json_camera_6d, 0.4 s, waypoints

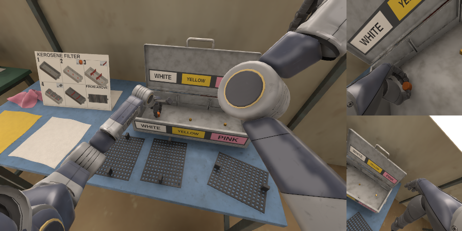R 306 -187 363, 0 71 71, 17 -70 69, 96, tips 15 -12 123, 21 106 124, 4 106 125, -13 107 122, -28 104 102. L -86 -13 834, 0 70 71, -17 70 -69, 21, tips 15 -28 124, 24 -64 125, 6 -64 125, -10 -40 63, -21 -39 57. Base. Head 10 45. Camera 615, 0 -70 -71
{"right": {"position": [0.306, -0.187, 0.363], "rotation": [-0.985, -0.121, 0.123, 0.173, -0.698, 0.695], "gripper": 0.096, "thumb": [0.015, -0.012, 0.123], "index": [0.021, 0.106, 0.124], "middle": [0.004, 0.106, 0.125], "ring": [-0.013, 0.107, 0.122], "little": [-0.028, 0.104, 0.102]}, "left": {"position": [-0.086, -0.013, 0.834], "rotation": [0.985, 0.125, -0.121, -0.174, 0.702, -0.690], "gripper": 0.021, "thumb": [0.015, -0.028, 0.124], "index": [0.024, -0.064, 0.125], "middle": [0.006, -0.064, 0.125], "ring": [-0.010, -0.040, 0.063], "little": [-0.021, -0.039, 0.057]}, "base": [0.000, 0.000, 0.000], "head": [0.173, 0.786]}

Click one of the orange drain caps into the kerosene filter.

{"right": {"position": [0.306, -0.187, 0.363], "rotation": [-0.985, -0.122, 0.122, 0.173, -0.699, 0.694], "gripper": 0.096, "thumb": [0.015, -0.012, 0.123], "index": [0.021, 0.106, 0.124], "middle": [0.004, 0.106, 0.125], "ring": [-0.013, 0.107, 0.122], "little": [-0.028, 0.104, 0.102]}, "left": {"position": [-0.086, -0.015, 0.831], "rotation": [0.985, 0.125, -0.121, -0.174, 0.702, -0.690], "gripper": 0.006, "thumb": [0.015, -0.032, 0.123], "index": [0.023, -0.062, 0.125], "middle": [0.006, -0.061, 0.124], "ring": [-0.010, -0.041, 0.061], "little": [-0.021, -0.040, 0.056]}, "base": [0.000, 0.000, 0.000], "head": [0.173, 0.786]}
